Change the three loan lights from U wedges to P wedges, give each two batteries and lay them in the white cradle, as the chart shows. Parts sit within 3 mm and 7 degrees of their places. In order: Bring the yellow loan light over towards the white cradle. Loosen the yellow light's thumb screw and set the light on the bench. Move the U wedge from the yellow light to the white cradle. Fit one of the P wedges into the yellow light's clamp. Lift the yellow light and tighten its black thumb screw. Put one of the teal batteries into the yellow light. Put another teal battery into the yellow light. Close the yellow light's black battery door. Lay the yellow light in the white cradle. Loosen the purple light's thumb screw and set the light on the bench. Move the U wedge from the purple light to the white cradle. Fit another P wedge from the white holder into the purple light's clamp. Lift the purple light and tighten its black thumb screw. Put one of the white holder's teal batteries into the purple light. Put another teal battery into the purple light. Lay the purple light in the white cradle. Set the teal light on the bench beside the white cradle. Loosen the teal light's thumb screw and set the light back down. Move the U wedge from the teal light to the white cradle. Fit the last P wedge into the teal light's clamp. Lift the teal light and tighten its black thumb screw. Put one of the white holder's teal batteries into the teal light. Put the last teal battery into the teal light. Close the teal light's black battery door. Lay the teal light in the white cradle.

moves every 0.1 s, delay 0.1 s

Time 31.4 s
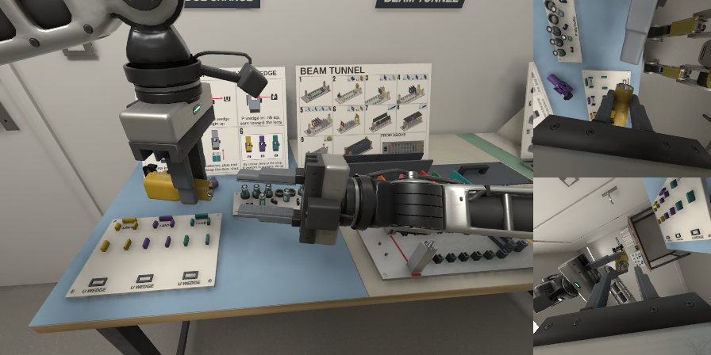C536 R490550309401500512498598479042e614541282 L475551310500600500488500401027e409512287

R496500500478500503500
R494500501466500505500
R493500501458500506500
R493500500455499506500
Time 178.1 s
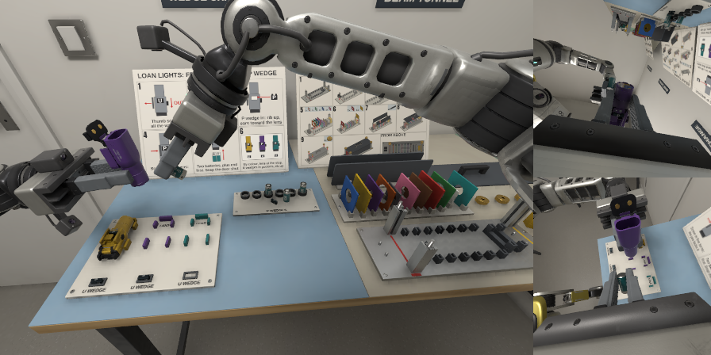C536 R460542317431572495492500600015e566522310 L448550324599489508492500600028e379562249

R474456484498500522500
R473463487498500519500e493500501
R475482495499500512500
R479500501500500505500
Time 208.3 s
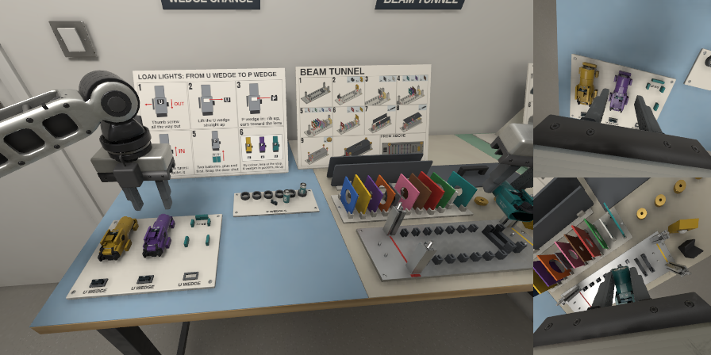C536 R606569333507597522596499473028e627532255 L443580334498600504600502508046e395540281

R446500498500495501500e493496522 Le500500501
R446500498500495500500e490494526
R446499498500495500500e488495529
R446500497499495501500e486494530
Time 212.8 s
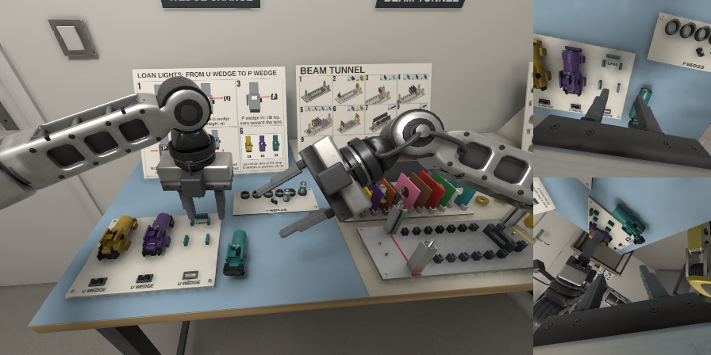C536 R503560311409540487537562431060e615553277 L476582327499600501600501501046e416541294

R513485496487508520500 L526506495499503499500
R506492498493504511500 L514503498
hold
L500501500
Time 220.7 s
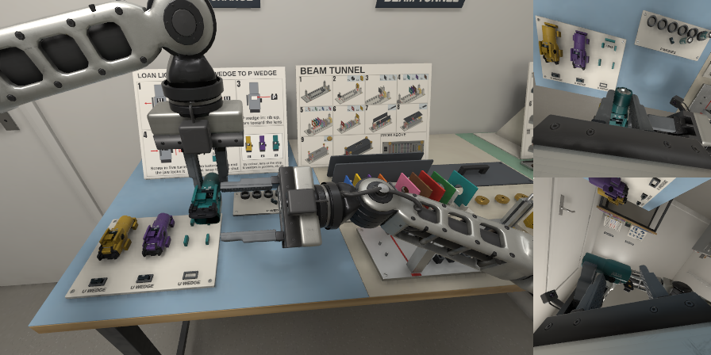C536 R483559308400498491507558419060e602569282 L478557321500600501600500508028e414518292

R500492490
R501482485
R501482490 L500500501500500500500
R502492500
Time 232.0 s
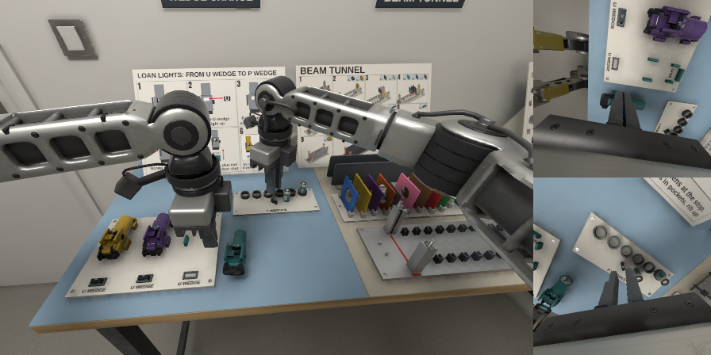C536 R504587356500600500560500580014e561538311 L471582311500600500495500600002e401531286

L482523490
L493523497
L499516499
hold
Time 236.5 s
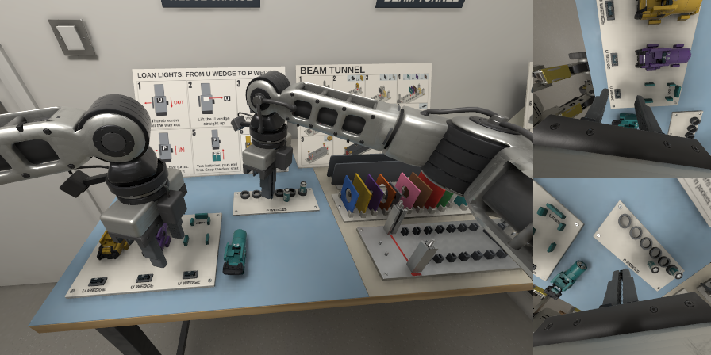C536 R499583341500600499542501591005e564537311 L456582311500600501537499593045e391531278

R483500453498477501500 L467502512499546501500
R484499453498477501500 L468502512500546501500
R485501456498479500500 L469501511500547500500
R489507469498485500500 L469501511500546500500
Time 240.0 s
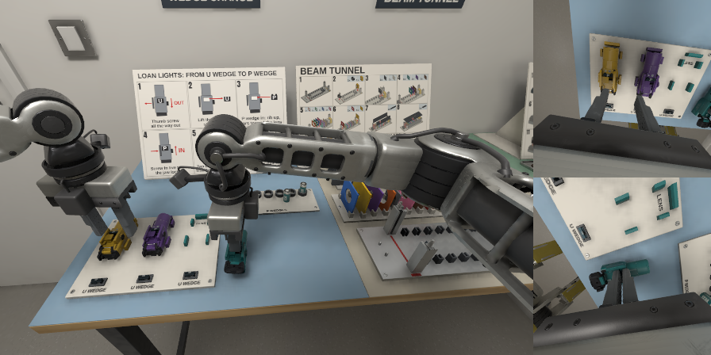C536 R485591318500600498503502600005e557543311 L431582320500600499600500497045e382533267

R500504501
hold
hold
R500501500498501500500
R500498501496500500500
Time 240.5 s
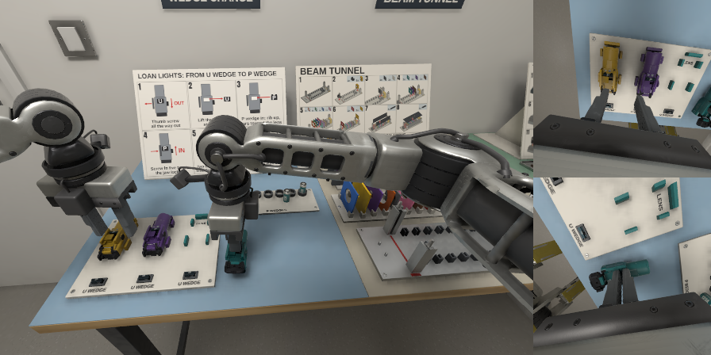C536 R485591318500600497503503600005e557543311 L431582320500600499600500497045e382533267

R500498501497500500500
hold
R500500500
R501501500
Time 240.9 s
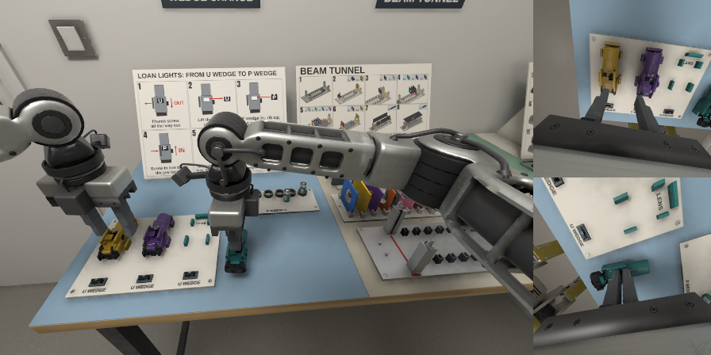C536 R485591319500600494503506600005e556543311 L431582320500600499600500497045e382533267

R501502500
R501502501
R500503501
R500504501
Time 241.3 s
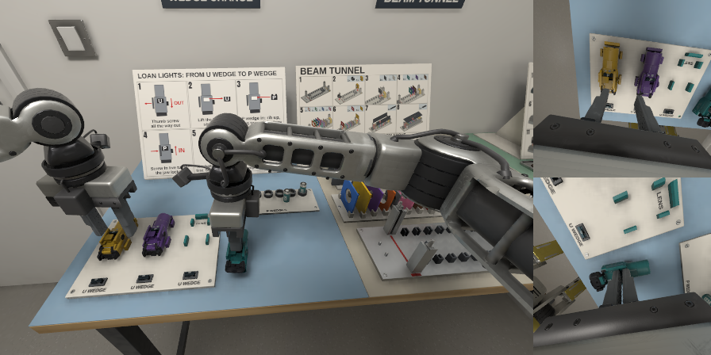C536 R485592319500600494503506600005e557543311 L431582320500600499600500497045e382533267

R500503500
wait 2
R500501500
R500500500500500500510
R500500500500500500505
hold
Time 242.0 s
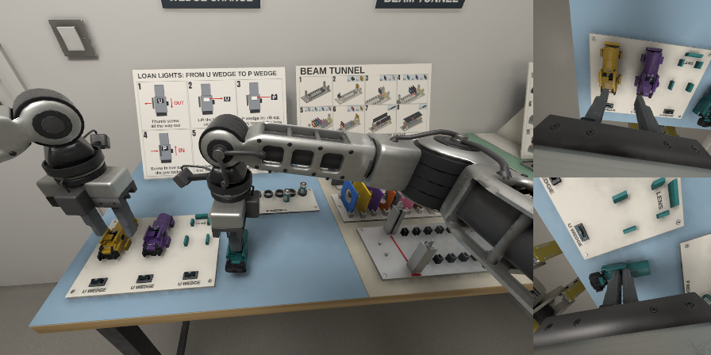C536 R485592319500600495503505600015e557543311 L431582320500600499600500497045e382533267

hold
R500498500
R500488500
R500476500499501501500 L502500500
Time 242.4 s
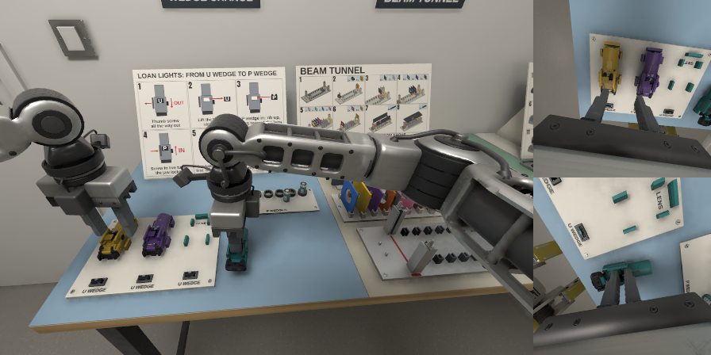C536 R486592319500600495503505600010e557543311 L431582320500600499600500497045e382533267

R503466497495505505500 L513498501
R507462495489511511530 L526497502
R511469493482519518500 L539496504
R513479492476524522500 L547496505
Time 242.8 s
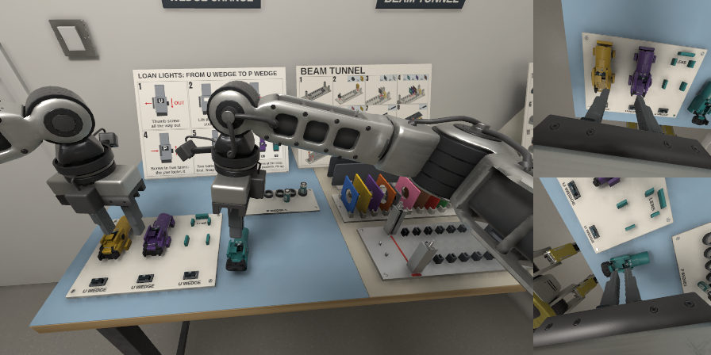C536 R487578318491599487511513599024e561539311 L437582320500600499600500497045e385532271

R514483492473526524500 L550498505
R514483493473527525500 L550500505e532496529
R514482494474527525500 L550503505501500500500e535497528
R514481495474527525500 L550504505e537500526
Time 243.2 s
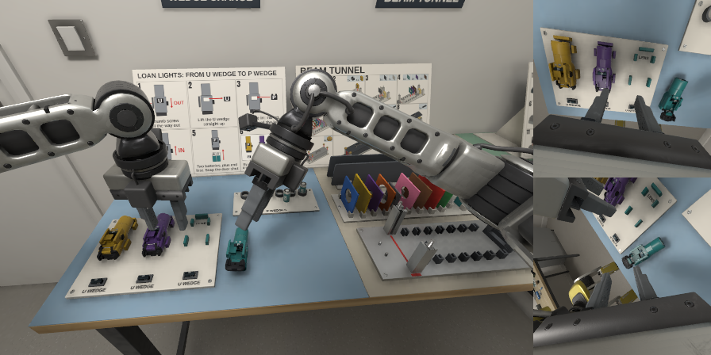C536 R493569314445575464534560573040e587553301 L460581322500600499600500497045e401531286

R515480496473527525500 L550506504e538500523
R516480497473527525500 L548506504
R517480499474526524500 L539504503
R516481500476524523500 L528503502
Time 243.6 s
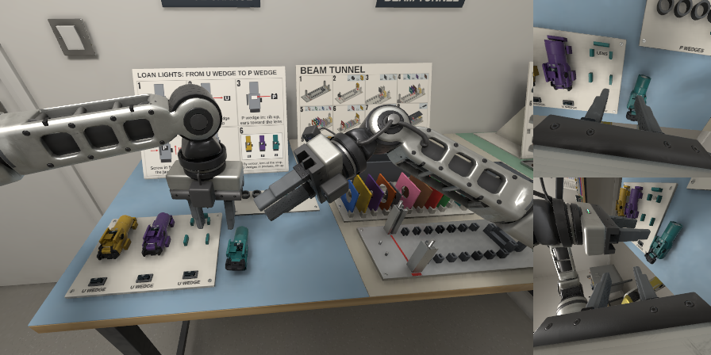C536 R499561313413540470529589535040e602561288 L478583324500600500600500497045e413531293

R513486501481519518500 L515502501
R509490501487513512500
R504495500494507507500
R501499500
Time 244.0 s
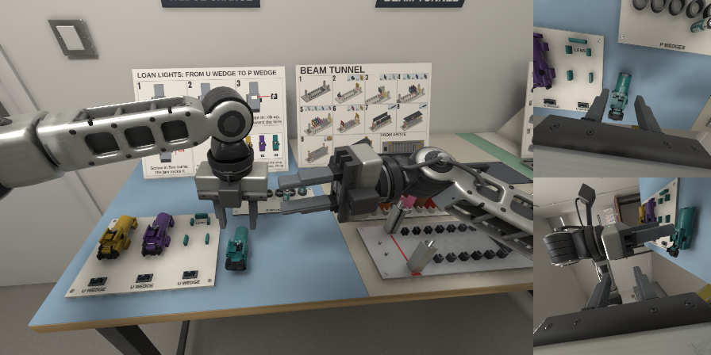C536 R505555313401509490509600502040e613564272 L486583324500600500600500497045e420531296

hold
hold
hold
Re502492502
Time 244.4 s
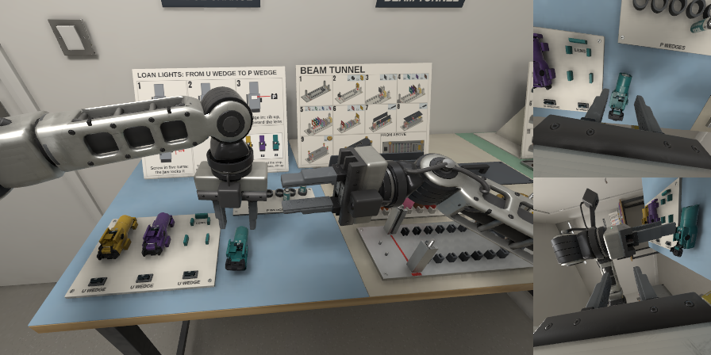C536 R505554313401507492507600501040e613565271 L486583324500600500600500497045e420532296

Re506483503
R500499500e507479504
Re506479504
R500500500e505480504
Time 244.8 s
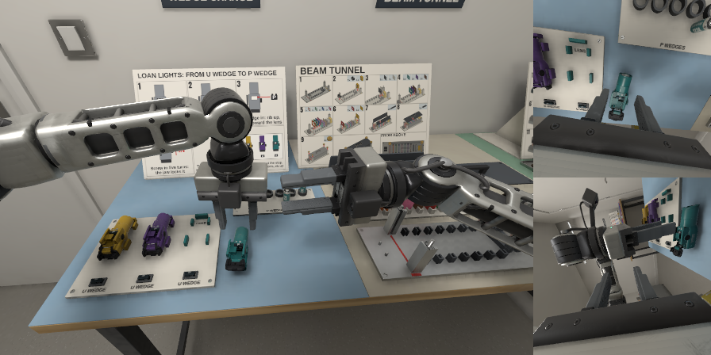C536 R505554313401507492507600501040e615559272 L486584324500600500600500497045e420532296

Re504481504
Re503482504
Re503483503
Re502484503
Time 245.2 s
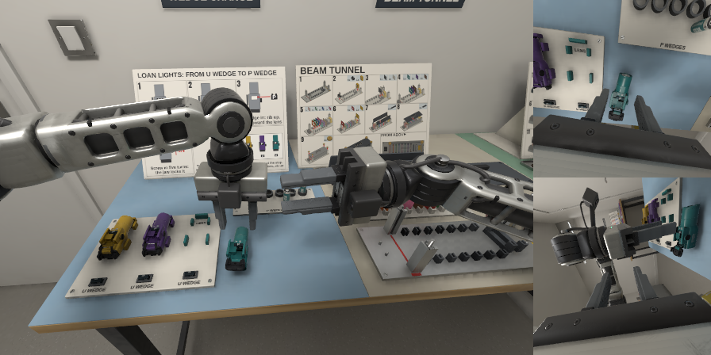C536 R505554313401507492507600501040e618549274 L486584324500600500600500497045e420532296

Re502483503
Re501485503
hold
hold
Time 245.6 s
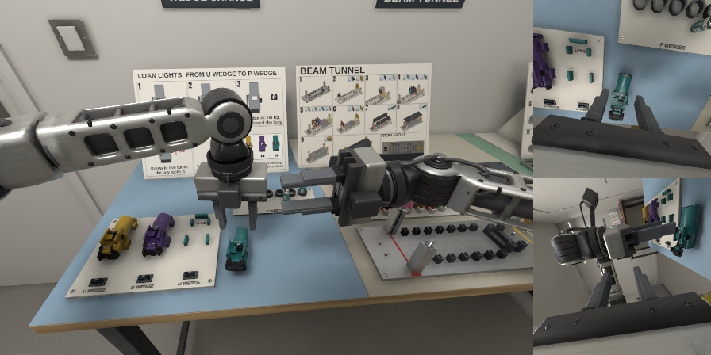C536 R505555313401507492507600501040e618544275 L486584324500600500600500497045e420532296

hold
L500514503
R500500500 L501527505
L501530503
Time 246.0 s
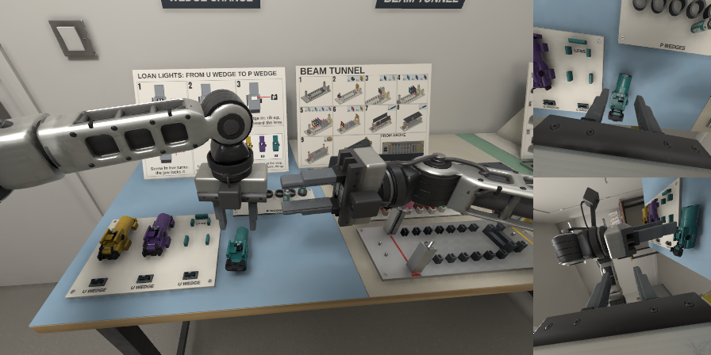C536 R505555313401507492507600501040e618544275 L486588325500600500600500497045e420535296

L501524501
L500515499
hold
hold
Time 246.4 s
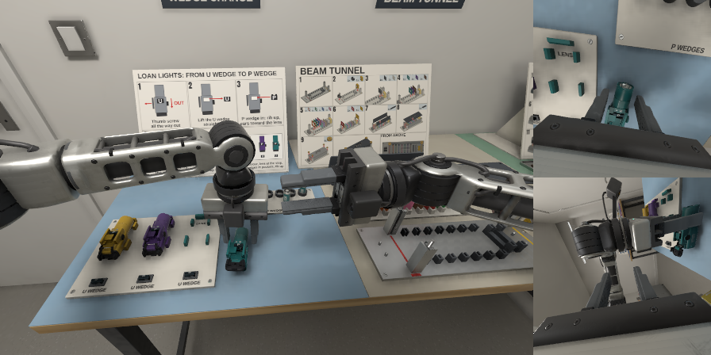C536 R505555313401507492507600501040e618544275 L486596326500600500600500497045e421538296

hold
L500500500500500500460
L500500500500500500460
L500500500500500500463
hold
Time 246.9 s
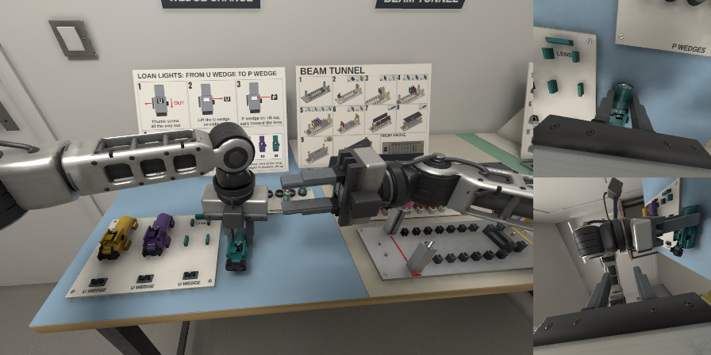C536 R505555313401507492507600501040e618544275 L486596326500600500600500497028e421538296

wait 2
L500488500
L500474500
L499462499
L496456497500499500500
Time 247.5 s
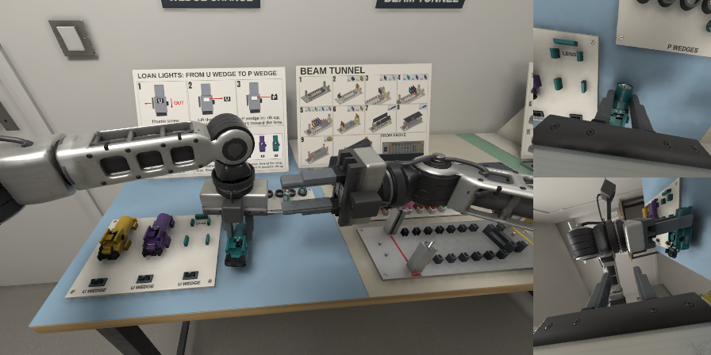C536 R505555313401507492507600501040e618544275 L486591326500600500600500497028e420536296

L492454495500497500500e494476497
R498500500 L488455492499495500500e492473495
R487502499499500503500 L486456490499495501500e489476493
R474504498498500505500 L486459489500495501500
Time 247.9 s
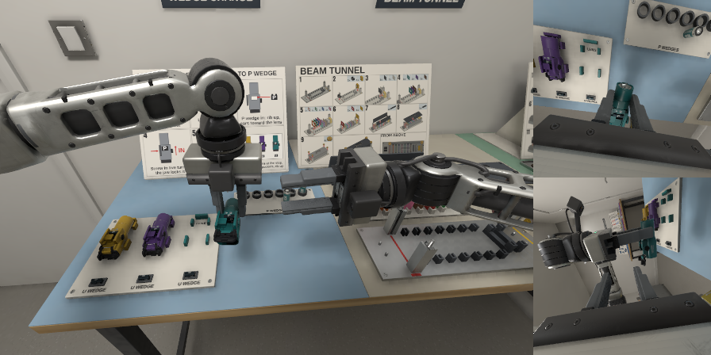C536 R504554313401506492506600501040e617545277 L483570323500600500600500502028e416524294

R467503497499500505500 L489467491500496500500
R466501497500500503500 L492476494499497500500e495483494
R469501497 L496487497e498487496
R475500498 L499496499500499500500
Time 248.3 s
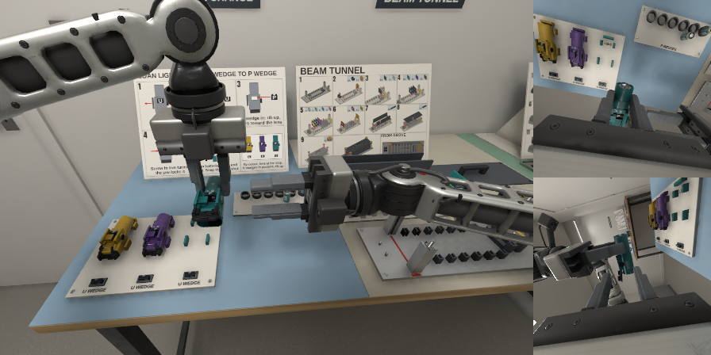C536 R491556312400500492500600500040e609551285 L478557320500600500600500507028e414517291

R486500499 L500500500
hold
hold
hold
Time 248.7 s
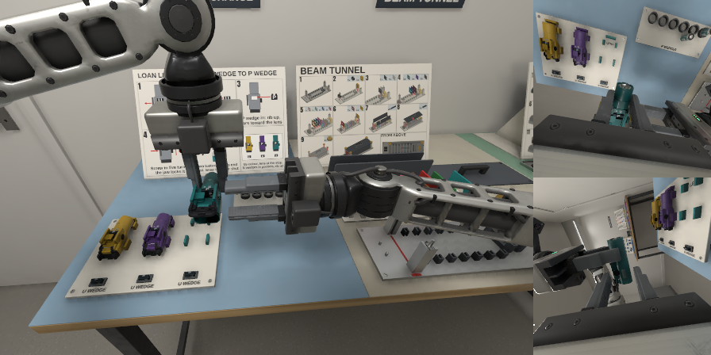C536 R485556311400500492500600499040e607551288 L478557319500600500600500508028e413517291

hold
R496500493499500501500
R493501487
R494503489
R497506498
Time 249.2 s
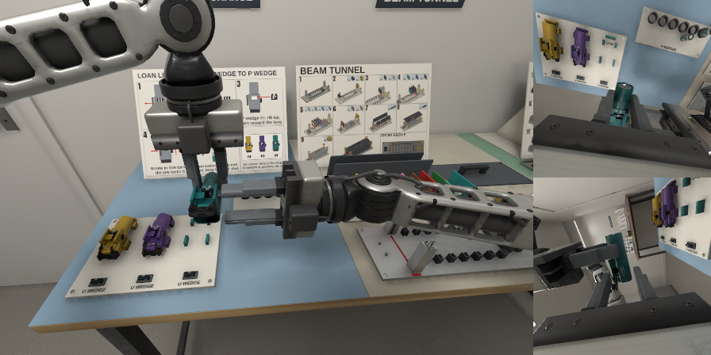C536 R484556309400499492499600499040e606552288 L478557319500600500600500508028e413517291

R498505513
R498501524500500501500
R499498522
R501495507
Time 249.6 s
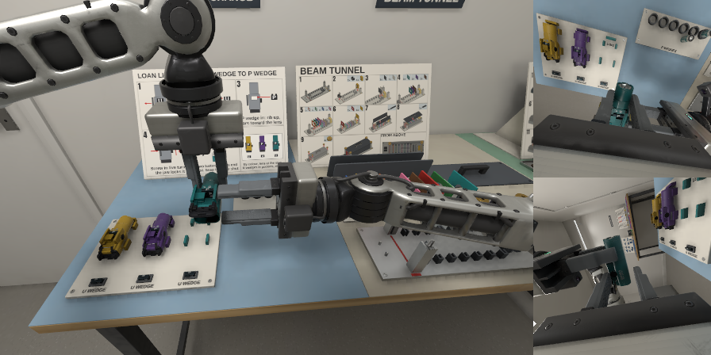C536 R483557314400498492498600499040e604554290 L478557320500600500600500508028e414517291

R503495488
R503499477
R501504482
R498505495
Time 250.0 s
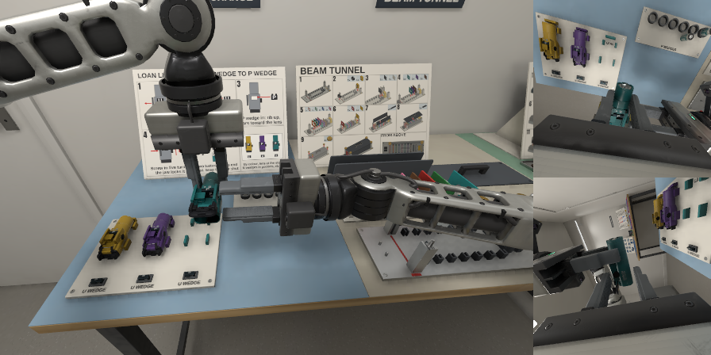C536 R484556308400498492498600499040e606554288 L478557319500600500600500508028e413517291

R497504512
R498501523
R500498522
R501495507500500499500
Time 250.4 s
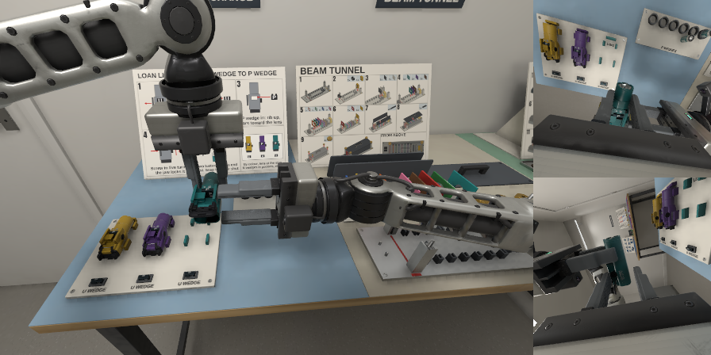C536 R483557314400498492498600499040e604554290 L478557320500600500600500508028e414517291

R502496488
R502499477
R501504482
R499505495
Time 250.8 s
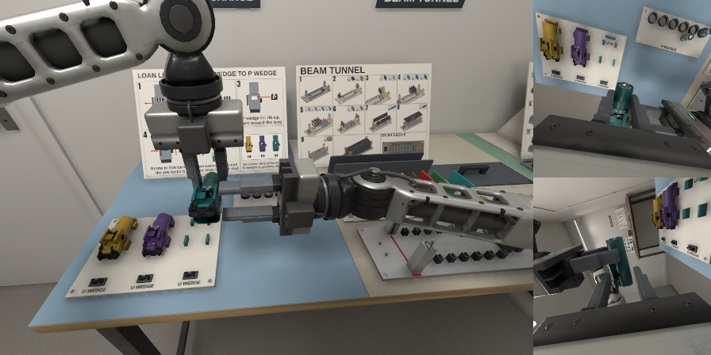C536 R483556310400499491499600499040e605553288 L478557319500600500600500508028e414517291

R498504512
R497502523e492497509
R499498522
R501495507
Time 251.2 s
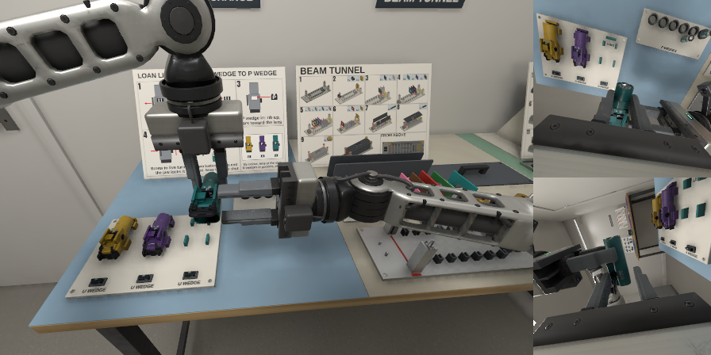C536 R483557312400499491499600499040e604554289 L478557320500600500600500508028e413517291

R503496487
R503499477
R501503482
R498505495
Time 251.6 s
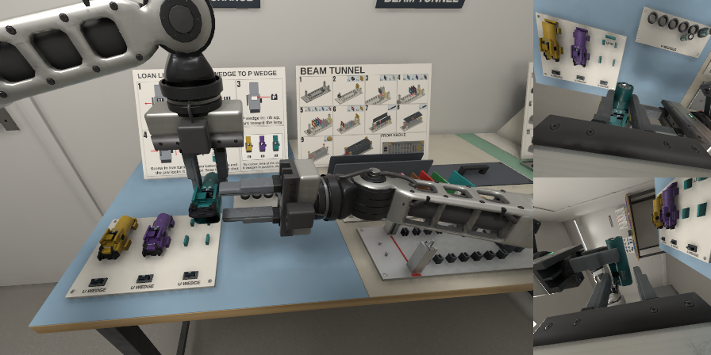C536 R484556308400499491499600499040e606553288 L478557319500600500600500508028e413517291

R497504512
R498501524
R499498522
R501495507
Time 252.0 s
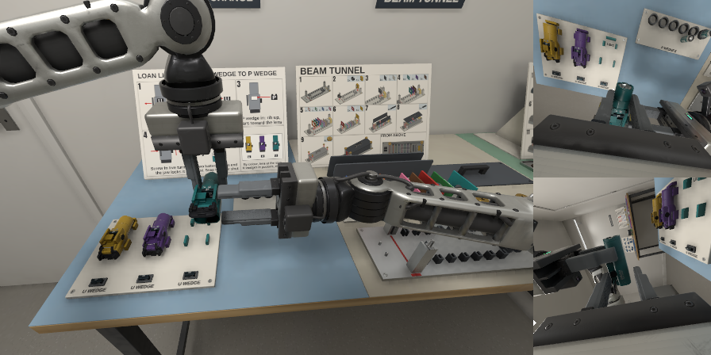C536 R483557312400498491499600499040e604553290 L478557320500600501600500508028e413517291

R502496488
R503499477
R501503482
R499505495
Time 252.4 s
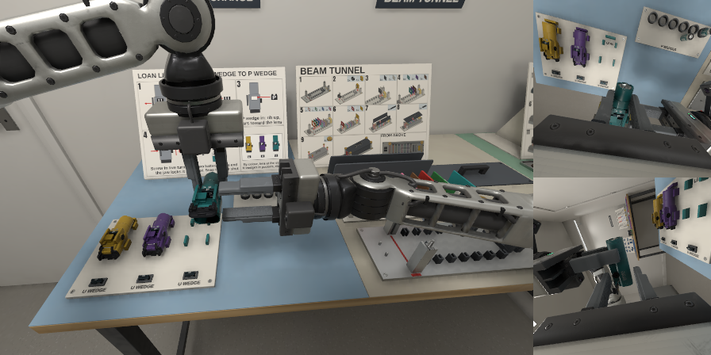C536 R483556310400499491499600499040e606552288 L478557319500600500600500508028e414517291

R497504512
R497501523
R499498522
R502495507
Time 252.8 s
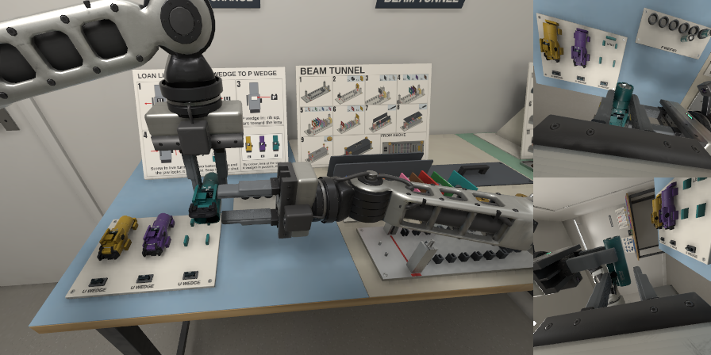C536 R483557312400499491499600499040e604553290 L478557320500600500600500508028e413517291

R503496487
R502500476
R500504482
R499505495
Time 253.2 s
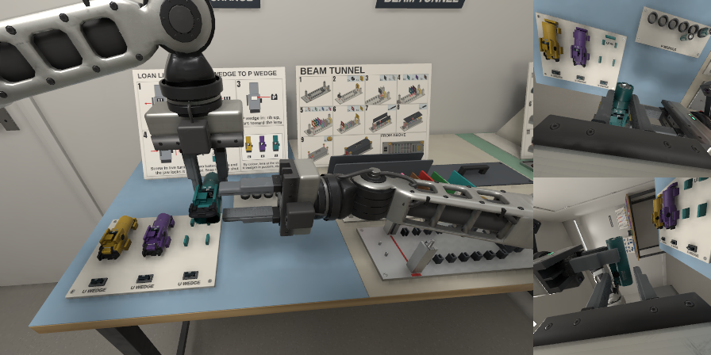C536 R483556310400499491499600499040e605553288 L478557319500600500600500508028e413517291

R498504512
R498501523
R499498522
R501495509
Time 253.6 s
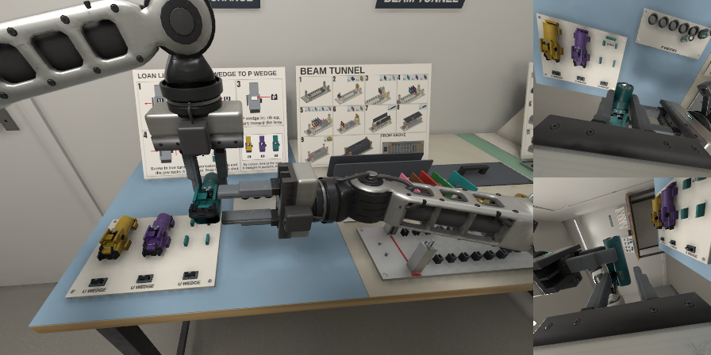C536 R483557312400499491499600499040e604554289 L478557320500600500600500508028e413517291

R501495501
hold
hold
hold
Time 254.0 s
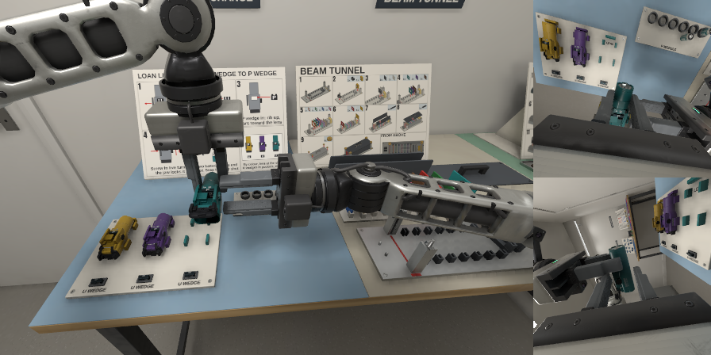C536 R483556315400499491499600499040e604553290 L478557319500600500600500508028e414517291

R501500487
R502502476501500501500
R501504480
R499505495
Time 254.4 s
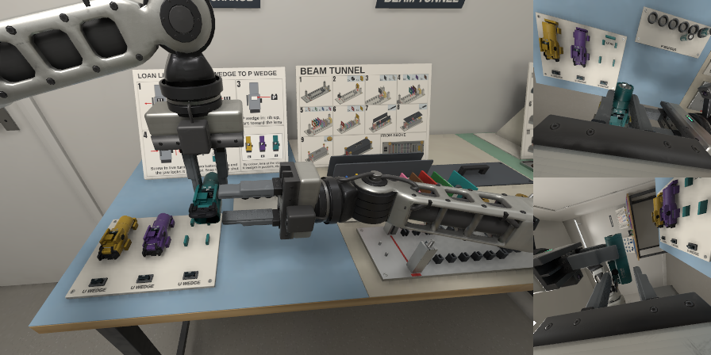C536 R483556308400498491498600499040e605553288 L478557320500600500600500508028e413517291

R497504513
R497501524
R500498522
R502495506
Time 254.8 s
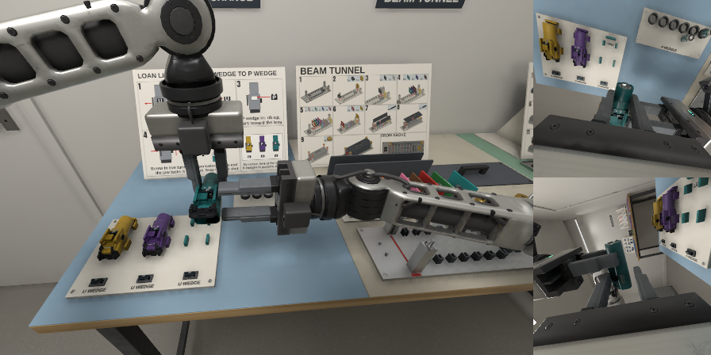C536 R483557314400498491498600500040e603554290 L478557319500600500600500508028e414517291

R503496487
R502499477
R500503482
R498505493
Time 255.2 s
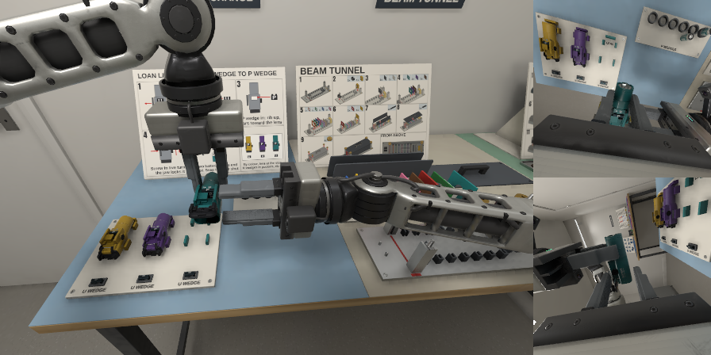C536 R483556308400498492498600500040e606554288 L478557320500600500600500508028e413517291

R498505504
R499501508
R501497508
R502495505
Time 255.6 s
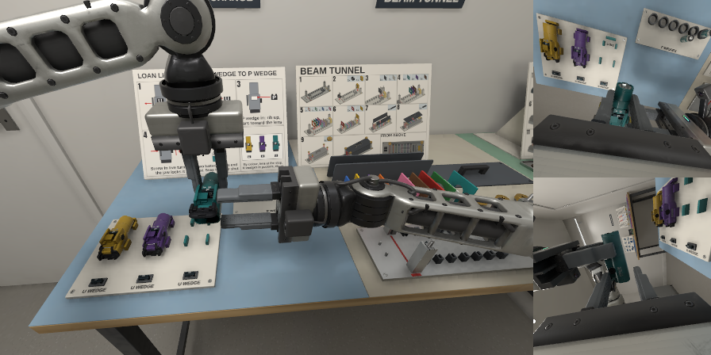C536 R483557309400498491498600500040e605555288 L478557320500600500600500508028e413517291

R502495501
hold
hold
hold
R514500504 L496499499495495494500
